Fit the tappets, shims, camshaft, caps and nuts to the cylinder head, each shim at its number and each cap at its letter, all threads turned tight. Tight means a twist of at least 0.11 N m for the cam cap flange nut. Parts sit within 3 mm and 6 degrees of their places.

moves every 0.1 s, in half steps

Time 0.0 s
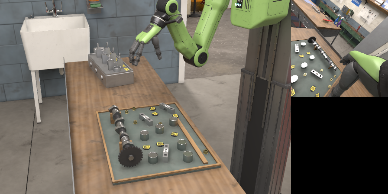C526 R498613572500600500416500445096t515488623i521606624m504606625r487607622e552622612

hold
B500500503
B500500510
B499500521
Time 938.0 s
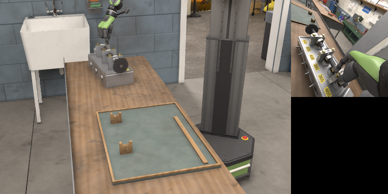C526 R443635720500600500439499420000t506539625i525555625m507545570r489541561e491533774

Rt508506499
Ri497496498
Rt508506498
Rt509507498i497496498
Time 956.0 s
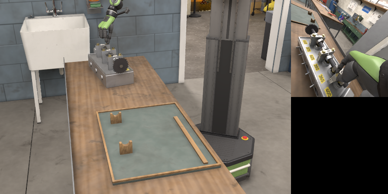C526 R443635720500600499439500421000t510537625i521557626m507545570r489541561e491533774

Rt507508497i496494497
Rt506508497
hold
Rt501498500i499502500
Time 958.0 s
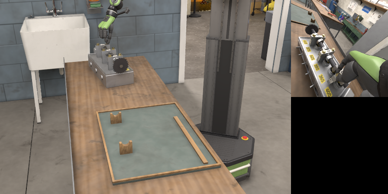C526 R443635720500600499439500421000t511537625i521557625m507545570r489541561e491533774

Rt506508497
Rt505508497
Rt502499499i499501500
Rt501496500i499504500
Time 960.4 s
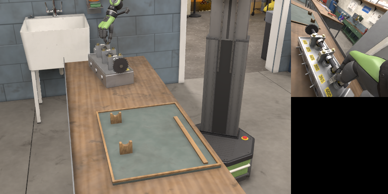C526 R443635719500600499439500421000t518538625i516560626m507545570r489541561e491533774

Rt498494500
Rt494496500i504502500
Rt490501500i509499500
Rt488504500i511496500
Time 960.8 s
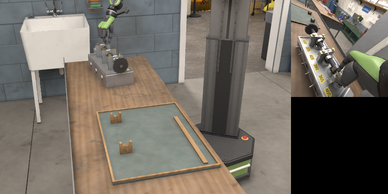C526 R443635720500600499439500421007t515532625i518563626m507545570r489541561e491533774

Rt492506500i508494500
Rt498507499i502493499
Rt504509499i497491498
Rt507509499i495491498
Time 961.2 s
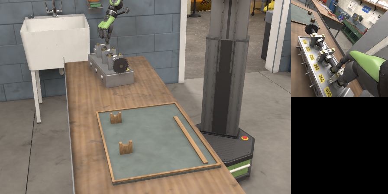C526 R443635720500600499439500421000t506539625i526556625m507545570r489541561e491533774

Rt507506500i496495499
Rt507505499
Rt508505499i497496498
Rt508506498i497496498
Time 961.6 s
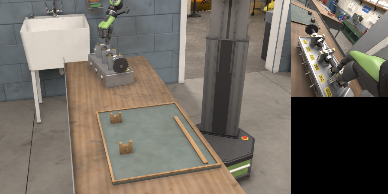C526 R443635720500600499439500421000t508539625i523555625m507545570r489541561e491533774

Rt508507498i497495498
Ri496495497
Rt507508497i496494497
hold
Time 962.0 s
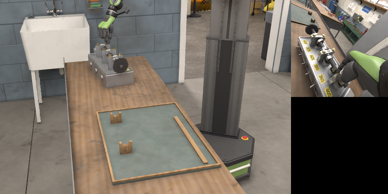C526 R443635720500600499439500421000t514537625i518558625m507545570r489541561e491533774

Rt505508497
Rt501498500i498501500
Rt500495500i498504500
Rt500494500i499505500
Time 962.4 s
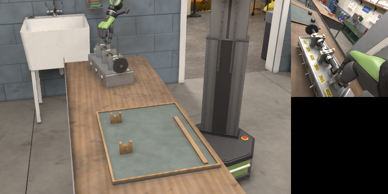C526 R443635719500600499439500421002t517536625i515561625m507545570r489541561e491533774

Rt496496500i502503500
Rt492499500i508500500
Rt488503500i511497500
Rt489505500i510495500
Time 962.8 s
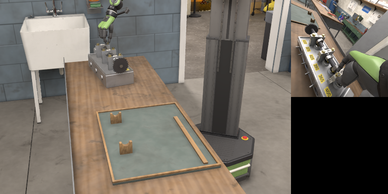C526 R443635720500600499439500421007t512532625i520563625m507545570r489541561e491533774

Rt495507499i504494499
Rt502508499i498492499
Rt507510499i495491498
Rt509506500
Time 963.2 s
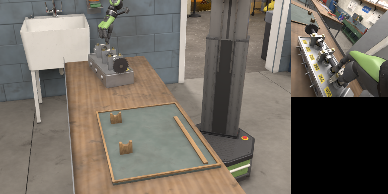C526 R443635720500600499439500421000t506540624i525555625m507545570r489541561e491533774

hold
Rt508505499i498495498
Ri497495498
Rt508506498i496495498
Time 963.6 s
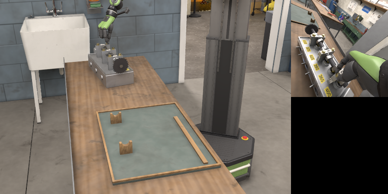C526 R443635720500600499439500421000t508538625i523556625m507545570r489541561e491533774

Rt509507497i496495497
Ri496494497
Rt507508497i496493497
Rt506508498
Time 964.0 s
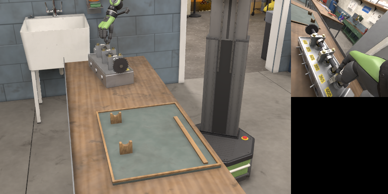C526 R443635719500600499439500421000t515537625i518559625m507545570r489541561e491533774

Rt502499500i498501500
Rt500496500i499503500
Rt500494500i500505500
Rt498495500i501504500
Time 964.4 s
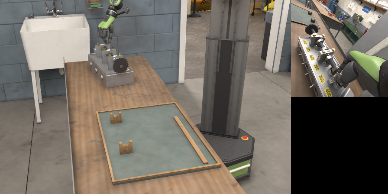C526 R443635720500600499439500421004t517534625i515562625m507545570r489541561e491533774

Rt494498500i506501500
Rt489502500i509498500
Rt488505500i510495500
Rt492507500i506494500
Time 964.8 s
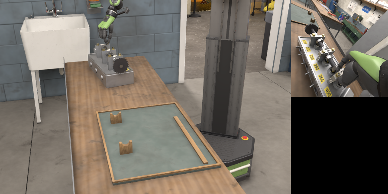C526 R443635720500600499439500421005t507534625i524562625m507545570r489541561e491533774

Rt500508499i501493499
Rt506509499i497491498
Rt508509499i496491498
Rt508505500i497495499
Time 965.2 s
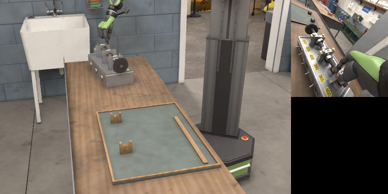C526 R443635720500600499439500421000t507540625i525555625m507545570r489541561e491533774

Rt507505499i497496498
Rt508505499i497496498
Rt508506498i496496498
Rt508506498i496495498
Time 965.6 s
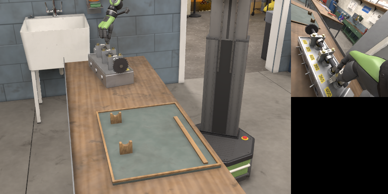C526 R443635720500600499439500421000t509538625i523556625m507545570r489541561e491533774

Rt508507497i496495498
Rt507508497i496494497
Rt506508497
hold
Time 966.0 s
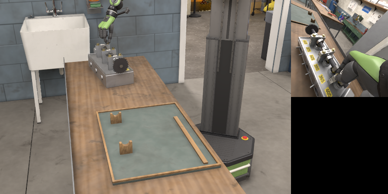C526 R443635719500600499439500421000t515537625i517559625m507545570r489541561e491533774

Rt501498500i499502500
Rt500494500i499505500
Rt499494500
Rt495496500i503503500
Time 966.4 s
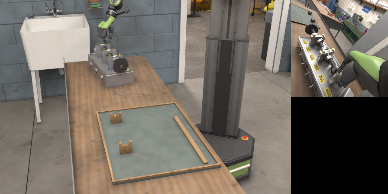C526 R443635720500600499439500421006t517534625i515563625m507545570r489541561e491533774

Rt490500500i508499500
Rt488504500i511496500
Rt491506500i509494500
Rt497507500i503494500
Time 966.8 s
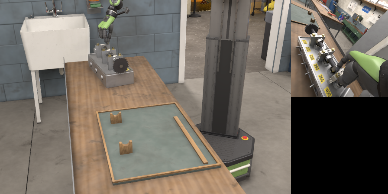C526 R443635720500600499439500421003t506535625i526560625m507545570r489541561e491533774

Rt504508499i498492498
Rt507509499i495491498
Rt508506499i496494498
hold
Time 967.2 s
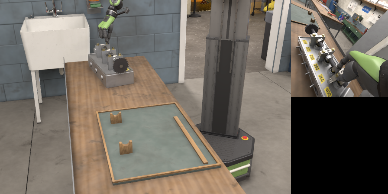C526 R443635720500600499439500421000t507539625i524555625m507545570r489541561e491533774

Rt507505499i497496498
Rt508506498i497496498
Rt508506498i496495498
Rt508507498
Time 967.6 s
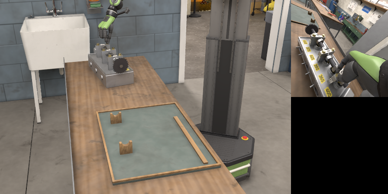C526 R443635720500600499439500421000t510537625i521557625m507545570r489541561e491533774

Rt508508498i497494498
Ri497493497
Rt505509497i498493498
Rt502499499i498501500
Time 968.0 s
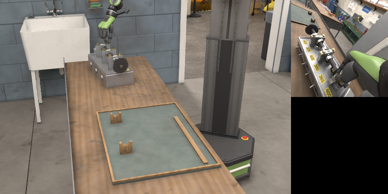C526 R443635719500600499439500421000t517538625i516559625m507545570r489541561e491533773

Rt500496499i499504500
Rt500494500i499505500
Rt497495500i501504500
Rt492498500i506501500
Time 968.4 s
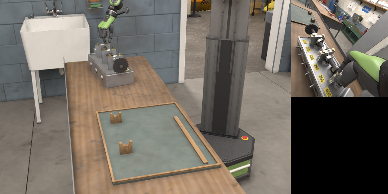C526 R443635720500600499439500421007t517533625i516564626m507545570r489541561e491533774

Rt488503500i510497500
Rt489505500i511495500
Rt495507500i506494499
Rt501508500i500492499
